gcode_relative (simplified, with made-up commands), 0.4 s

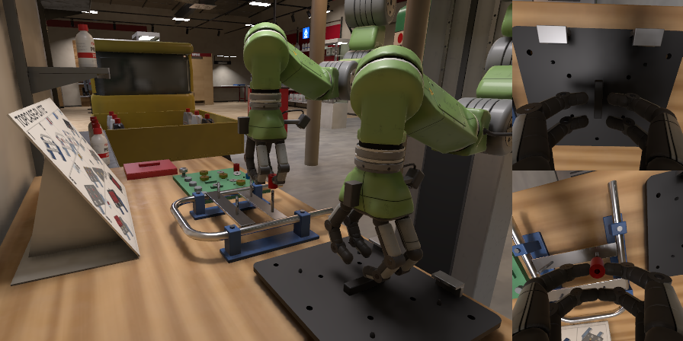R 521 -2 99, 0 0 -100, 18 98 0, 13, tips 18 -15 130, 18 14 130, -18 6 127, -18 -6 127. L 491 249 42, 0 0 -100, 0 100 0, 24, tips 18 20 131, 18 -20 131, -18 -20 131, -18 20 131. Base. Camera 818 536 302, -44 -85 -28, -89 46 0

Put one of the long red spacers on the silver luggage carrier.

T1 G91 G1 X0.2 Y-0.3 Z-8.6 A0.0 B0.0 C0.0 S0.0
T2 G91 G1 X0.0 Y0.0 Z0.0 A0.0 B0.0 C0.0 S23.7
